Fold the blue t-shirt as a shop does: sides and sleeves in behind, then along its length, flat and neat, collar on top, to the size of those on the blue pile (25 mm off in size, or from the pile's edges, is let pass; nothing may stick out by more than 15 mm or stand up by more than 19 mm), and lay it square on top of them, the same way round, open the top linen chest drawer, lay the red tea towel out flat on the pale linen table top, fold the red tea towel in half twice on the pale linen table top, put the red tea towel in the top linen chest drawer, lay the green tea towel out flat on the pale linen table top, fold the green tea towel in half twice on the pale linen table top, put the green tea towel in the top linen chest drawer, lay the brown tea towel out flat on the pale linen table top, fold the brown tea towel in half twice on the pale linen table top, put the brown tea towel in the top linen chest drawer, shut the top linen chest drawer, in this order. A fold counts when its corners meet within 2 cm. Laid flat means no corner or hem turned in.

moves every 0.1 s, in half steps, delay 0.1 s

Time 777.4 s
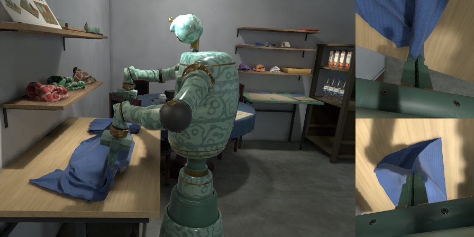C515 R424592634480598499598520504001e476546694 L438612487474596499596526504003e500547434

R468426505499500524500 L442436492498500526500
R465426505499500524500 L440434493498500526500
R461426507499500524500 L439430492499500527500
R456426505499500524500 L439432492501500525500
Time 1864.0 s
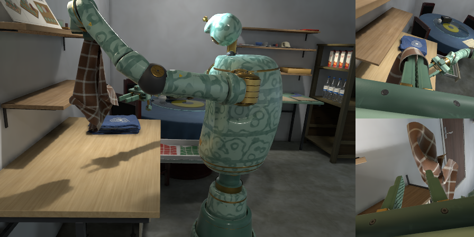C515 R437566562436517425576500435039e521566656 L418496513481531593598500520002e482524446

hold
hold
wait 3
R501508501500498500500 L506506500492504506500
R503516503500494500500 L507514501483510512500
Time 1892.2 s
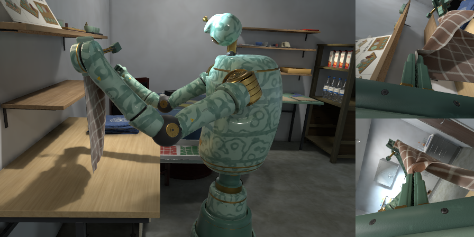C515 R422539557495496400435576500002e487573594 L424512479469503595508600499002e493559433

R500500500502496538500 L501500501501504520500
R501500501502496538500 L503500500501504520500
R501498501502496535500 L501500499501502520500
R501498501502496521500 L501498499502502513500
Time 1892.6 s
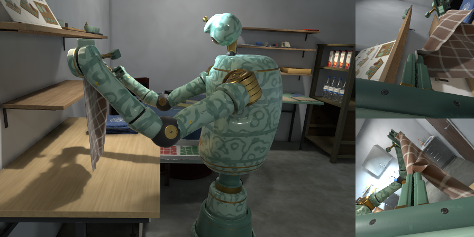C515 R422539557500497400417556499002e485571593 L424512479472499596493600500002e493560436

R501498499500498508500
hold
R501498501
hold
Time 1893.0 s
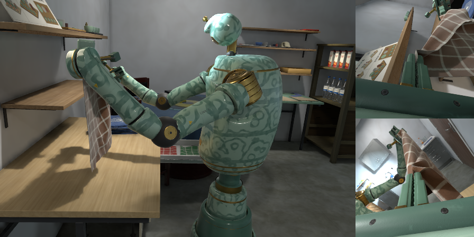C515 R422539557501497400415553498002e485570593 L423512479472497596492600500002e492561436

R501500501
hold
hold
hold
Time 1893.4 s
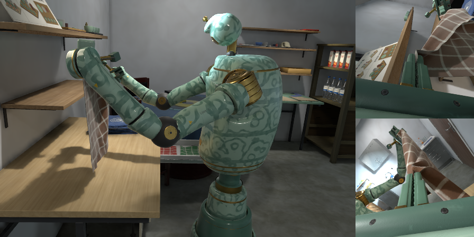C515 R422539557500497400415553498002e485570593 L423512479472497596492600500002e492561436

hold
hold
hold
hold
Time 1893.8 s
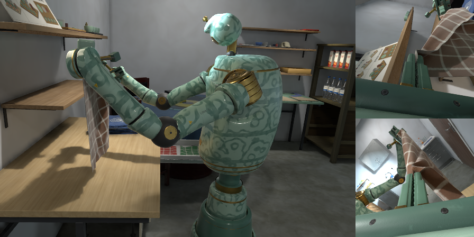C515 R422539557501497400415553498002e485570593 L423512479472497596492600500002e492561436

L501498501499500501500
hold
hold
hold
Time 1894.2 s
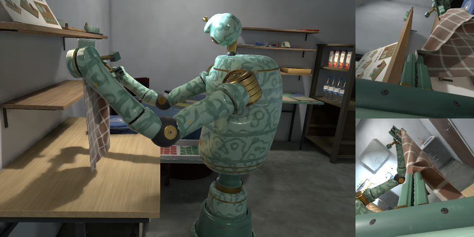C515 R422539557501497400415553498002e485570593 L423512479472498596491600500002e492560436

hold
hold
hold
hold
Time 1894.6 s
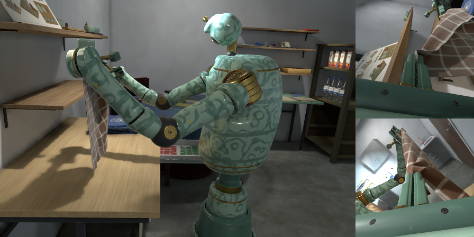C515 R422539557501497400415553498002e485570593 L423512479472498596491600500002e492560436

hold
hold
hold
hold
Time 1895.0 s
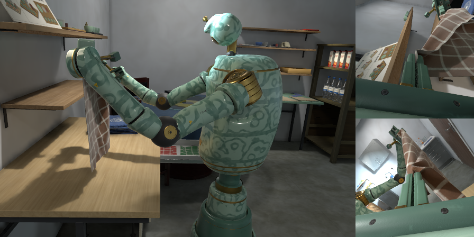C515 R422539557501497400415553498002e485570593 L423512479472498596491600500002e492560436

hold
hold
hold
hold
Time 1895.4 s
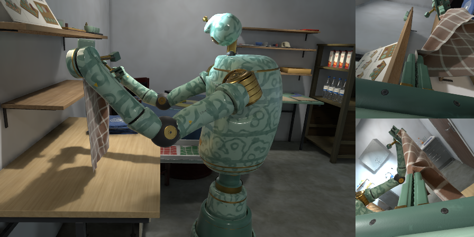C515 R422539557501497400415553498002e485570593 L423512479472498596491600500002e492560436

hold
hold
hold
hold
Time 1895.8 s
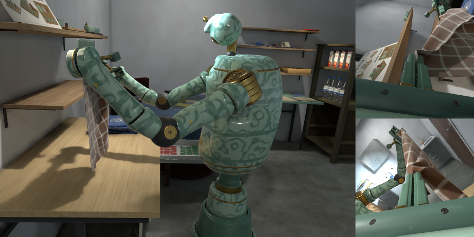C515 R422539557501497400415553498002e485570593 L423512479472498596491600500002e492560436

hold
hold
hold
hold
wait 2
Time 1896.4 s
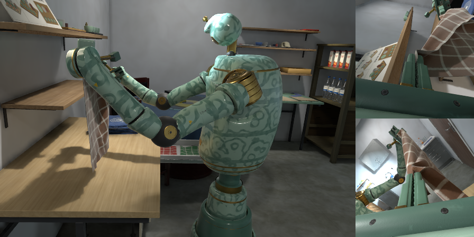C515 R422539557501497400415553498002e485570593 L423512479472498596491600500002e492560436

hold
hold
hold
R501500501498502487500 L501502499501498493500
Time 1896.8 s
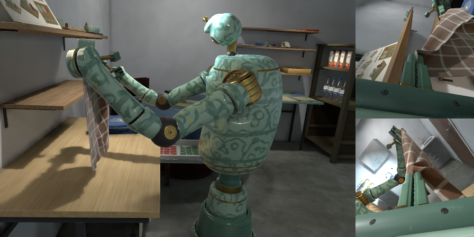C515 R422539557501497400415553498002e485570593 L423512479472498596491600500002e492560436

R501504501496504472500 L501504499500494486500
R503506500496506466500 L503504500500494483500
R503504500496506466500e508516494 L503504500500494483500
R501504501496504466500 L501504499501494482500
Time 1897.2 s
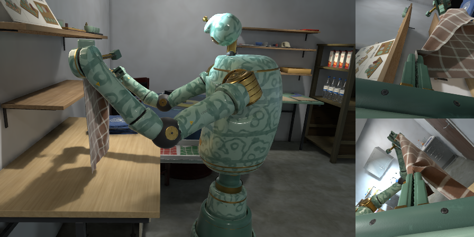C515 R422540557496496400427568500002e487574593 L424513479469501595501600500002e494561434

R501504501495504468500 L500506500501496482500
R501504501496504469500 L501506501500496483500
R501506501496504466500 L503504500498494482500
R501504501496504466500 L503504500498494482500
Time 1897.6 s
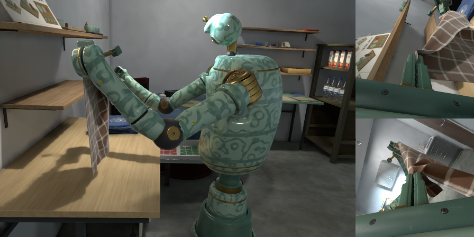C515 R422541557492495400446584500002e489576594 L423514479466505594514599500002e495560431

R503504500496506466500 L503504500500494483500
R501506501496506466500 L500504500501494482500
R500504500496504466500 L500506500499494480500
R500506500499504466500 L500504500498496482500
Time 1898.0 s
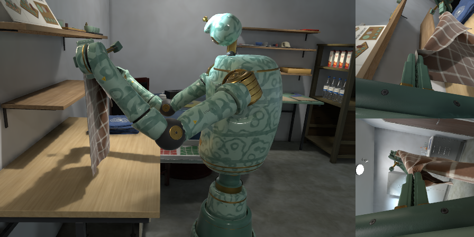C515 R422542557486495401469595499002e491579595 L423516479463510592528596501002e496559429

R501506501501506467500e506508503 L501504499498496484500
R501504501501508467500 L503504500498496484500
R501504499501506467500 L503504500498496484500
R501506501502506466500 L500504500498496484500
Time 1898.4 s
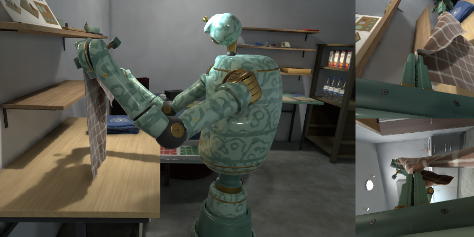C515 R422544557481499402493600501002e492581596 L424517479461516591539592501002e497557427

R501506501502506466500 L500504500498496484500
R501504501502506466500 L503506500497496483500
R503504500501506467500 L503504500498496484500
R501506501501506467500 L501504499498496484500
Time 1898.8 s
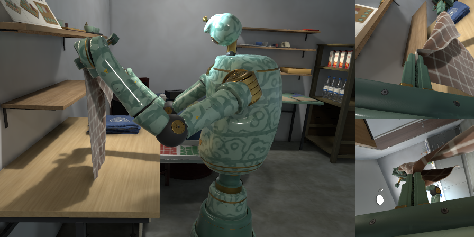C515 R422545558477506403518598502002e493582599 L424518479461522589550587501002e497555425

R501506501501506467500 L500504500498496484500
R501504501501506467500e499498510 L501504501498496484500
R501504501501506467500 L503504500497496486500
R500502500501502479500 L501502499498498490500
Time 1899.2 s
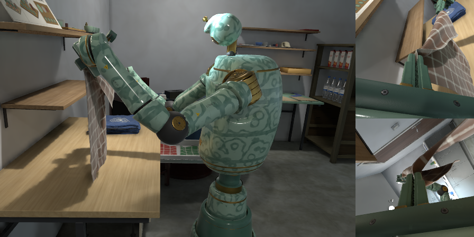C515 R422546558475513404541591501002e493582602 L423519479461527588559580502002e498553424

hold
R501500501500500500500
hold
R503498500
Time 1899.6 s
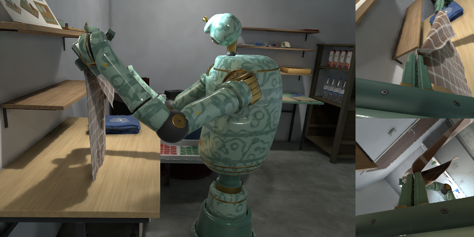C515 R422547558475515404547588501002e493582603 L423520479461529588562579501002e497552424

hold
hold
hold
B502500500
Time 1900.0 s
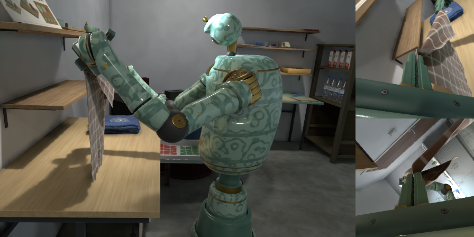C515 R422547558475514404547588501002e493582603 L423520479461529588562579501002e497552424

B505501500
L500500500 B509502500
B512503500
B515504500
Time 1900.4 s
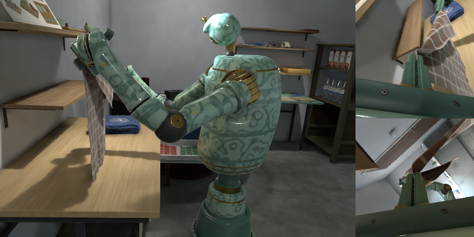C515 R419547557475514404547588501002e490582602 L421520479461529588562579501002e494552423

B518504500
B521505500
B523505500
B524506500
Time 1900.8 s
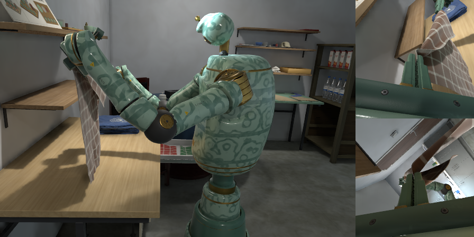C515 R411547555475514404547588501002e481582600 L413520477461529588562579501002e486552421

B525506501
B525506501
B525505500
B525505500
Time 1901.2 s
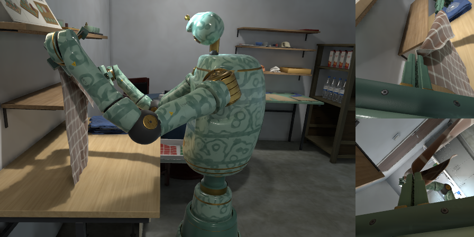C515 R401547552475514404547588501002e471582597 L402520473461529588562579502002e475552418

B523505500
B521505500
B519505500
B517504500
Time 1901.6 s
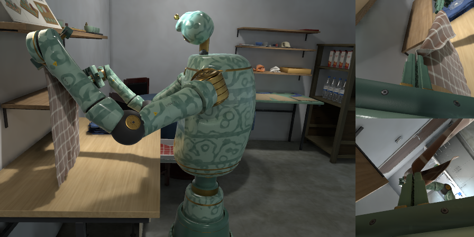C515 R391547550475514404547588501002e462582595 L393520471461529588562579502002e466552416

B514503500
B510502500
B507502500
hold
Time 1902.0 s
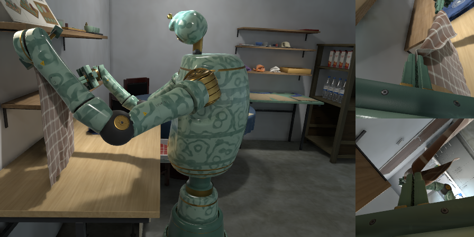C515 R386547548475514404547588501002e457582593 L387520470461529588562579502002e461552414

hold
hold
hold
hold
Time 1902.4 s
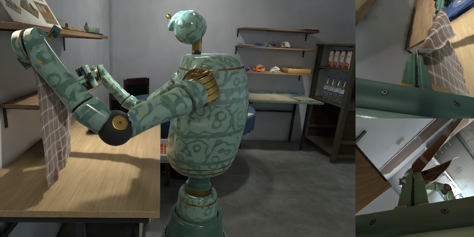C515 R385547548475514404547588501002e457582593 L387520470461529588562579502002e461552414

hold
hold
hold
hold
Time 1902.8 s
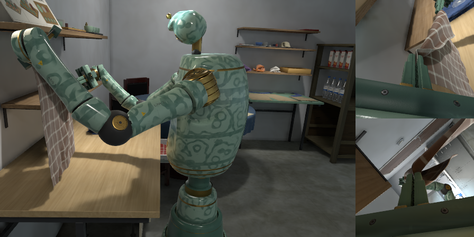C515 R385547548475514404547588501002e457582593 L387520470461529588562579502002e461552414

hold
hold
hold
hold
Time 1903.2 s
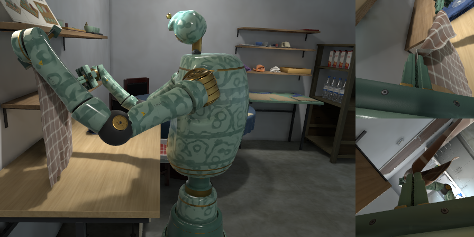C515 R385547548475514404547588501002e457582593 L387520470461529588562579502002e461552414

hold
hold
hold
hold
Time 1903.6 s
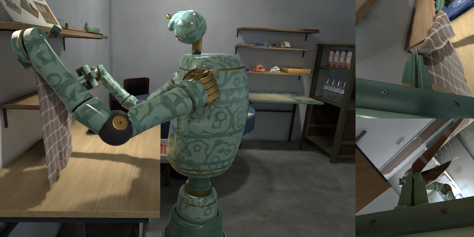C515 R385547548475514404547588501002e457582593 L387520470461529588562579502002e461552414

R497508500 L497508500
R494518500 L494518500
R494524500 L494524500
R497522500 L497522500
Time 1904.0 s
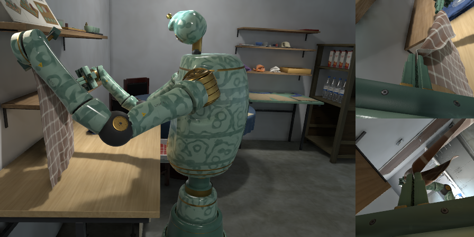C515 R384549548475514404547588501002e457582593 L386522470461529588562579502002e462554415

R504520498 L504518501
R511518500 L510518501
R518518501 L517518500
R523516502 L523518499
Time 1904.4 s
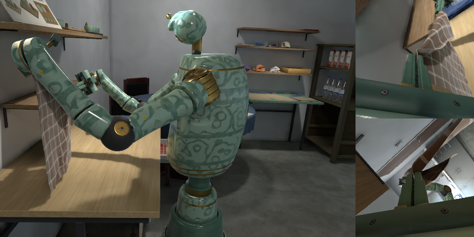C515 R386554548475514404547588501002e460585592 L387527470461529587562579502002e464557414

R525516499 L527518501
R527518501 L528518502
R528518499 L528518499
R530518501 L528518499500500497500
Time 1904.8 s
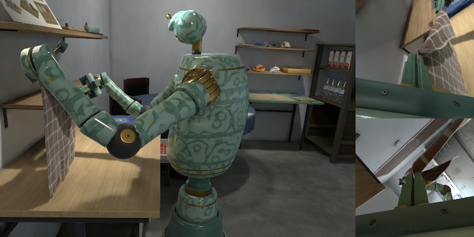C515 R391558548475514404547588501002e465590593 L392531470461529587562579502002e469562411

R530518501e527522495 L530518501
R531520502 L533520501500502497500
R533522501 L534520499498502496500
R533522501 L533522501
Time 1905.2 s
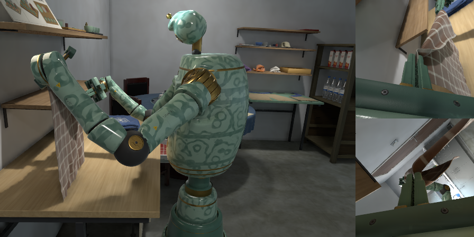C515 R397562548475514404547588501002e471595593 L399535470462529588563578501002e474565408

R534524502 L534524502500500497500
R534526502 L534526502
R534528499 L534528499500500497500
R534528499 L534528499
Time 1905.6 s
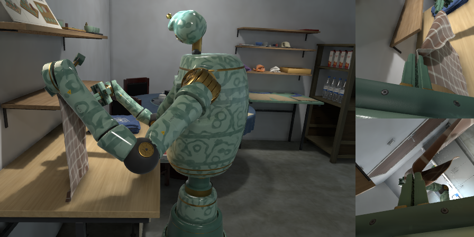C515 R404567549475514404547588501002e479600593 L406540470462530587564577502002e482569405

R535530500e538522492 L535530500
R534530502e539520490 L534530502
R535532500e541518492 L534532502500502497500
R535534500501500499500 L535534500
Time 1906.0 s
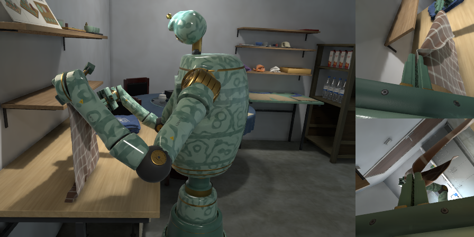C515 R411574549475514404547588501002e487604591 L413547470462531587565576502002e490573403

R535536500 L535536500
R535538500 L535538500
R537538502 L537538502500500497500
R537540502 L538540500
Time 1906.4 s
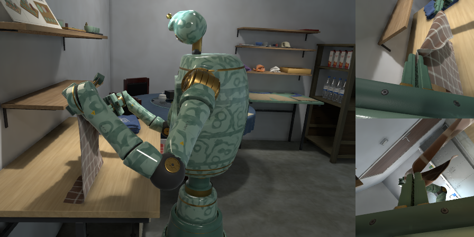C515 R419582549475515404547588501002e497607590 L420555470463531588566575501002e499577402

R538542500 L538542500
R535540500e545510482 L535540500
R523524499e528506485 L524524501
L508508500
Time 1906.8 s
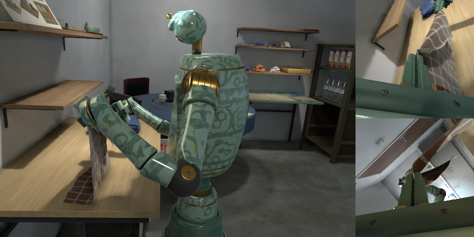C515 R426590549475514404547588501002e506609587 L428563471463531588566575502002e509582403

hold
L499500501
hold
R500500500
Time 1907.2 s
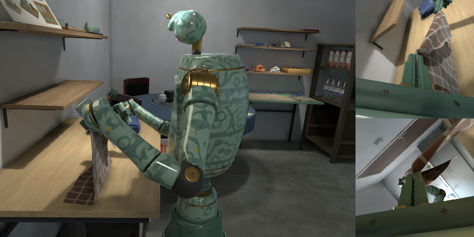C515 R427590549475515404547588501002e506609587 L428564471463531588567575501002e509582403

R497500500 L497498500 B499500500
R493500502 L494500500 B497500500
R493498502 L492500500 B496501500
R493498502 L490498502 B495501500
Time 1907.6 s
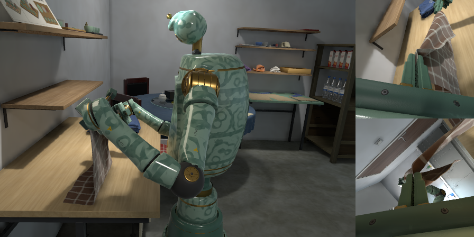C515 R426591549475515404547588501002e506609587 L428564471463531588567575501002e508582404

R486500500 L486500500 B493501500
R482500502 L484500502 B492500500
R483498503 L484498502 B491501500
R480498503 L482498502 B489501500
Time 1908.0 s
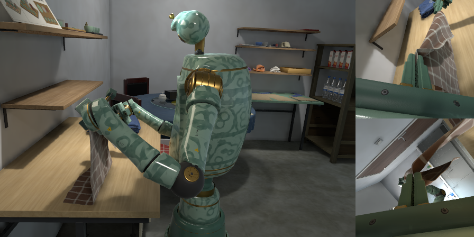C515 R426591549475515404547588501002e506608588 L428564471463531588567575501002e508581404

R479498502 L479500499 B488501499
R477500501 L477500501 B488501499
R475500503 L475498503e475504512 B487501500
R470500502 L470500502 B486501500
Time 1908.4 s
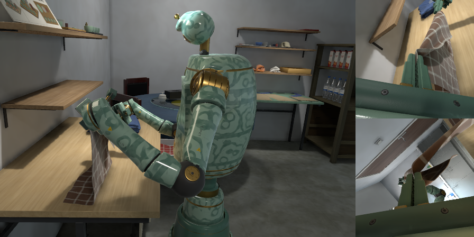C515 R426591549475514404547588501002e507607588 L428564471464531588567575501002e509582405

R472498504 L473498502 B485502500
R470498502e472492492 L470498502 B484502500
R468498502 L469498501 B483502500
R468500502 L468498502 B483501499
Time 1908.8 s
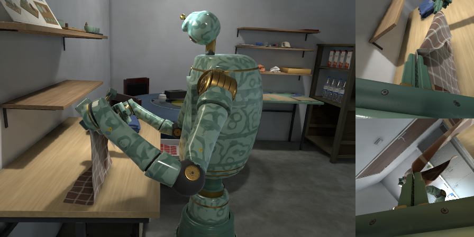C515 R426591549475514404547588501002e507605587 L428564471464531588567575501002e509581407

R469500504 L469498504 B483501499
R468498505 L468498505 B483502500
R466498504 L468500502500498500500 B483502500
R466500501 L467500499 B483502500
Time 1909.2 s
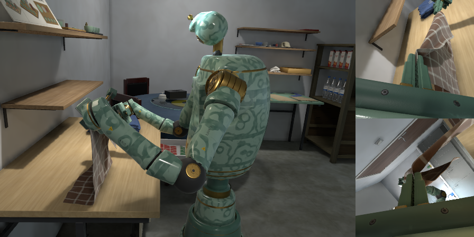C515 R427590549475514404547588501002e508603587 L428563471464531588567575501002e510580409

R466500504 L468498502 B483502500
R466498504 L468498502 B483502499
R468498502 L468498502 B483501499
R470498502 L470498502 B484501500
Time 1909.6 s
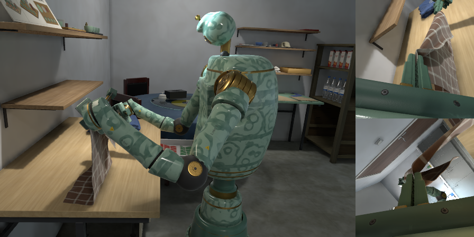C515 R426591549475515404547588501002e509600587 L428564471463531588567575501002e511579412

R472498504e473484494 L472498504 B485502500
R470500502 L472500501 B485502500
R472500501 L472500501 B486501500
R476498502 L476498502 B487501500
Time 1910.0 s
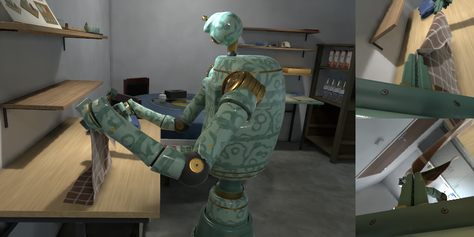C515 R427591549475514404547588501002e509596585 L428564470463531588567575501002e513578414

R476498505 L477498503 B488501499
R479500502 L479498502 B489501499
R482498502 L482500502 B490501500
R484500502 L484500502 B491501500
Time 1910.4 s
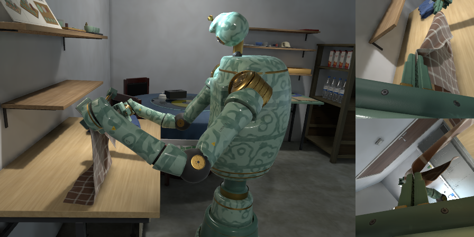C515 R427591549475514404547588501002e510593586 L428563471463531588567575501002e513576416

R484498502 L487500502 B492501500
R487500502 L489498500 B493501500
R492498500 L492498500 B495500500
R494498500 L494500500 B497500500
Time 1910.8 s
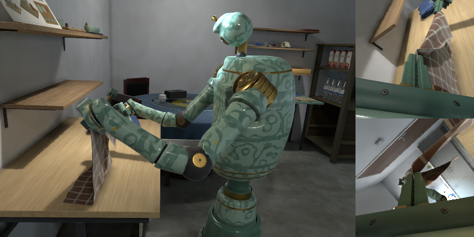C515 R427591549475515404547588501002e511591586 L429563471463531588567575501002e514575417

R496500502 L496500502 B498500500
hold
hold
hold
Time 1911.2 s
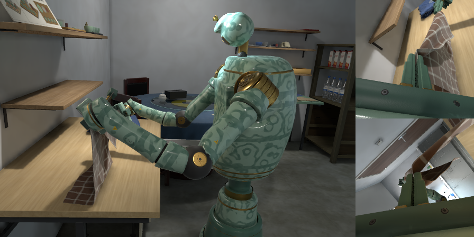C515 R427591549475515404547588501002e511591586 L428564471463531588567575501002e514575417

hold
hold
hold
hold
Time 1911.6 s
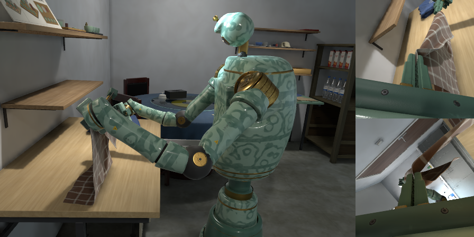C515 R427591549475515404547588501002e511591586 L428564471463531588567575501002e515575417

hold
hold
hold
hold
R521524501 L517522500
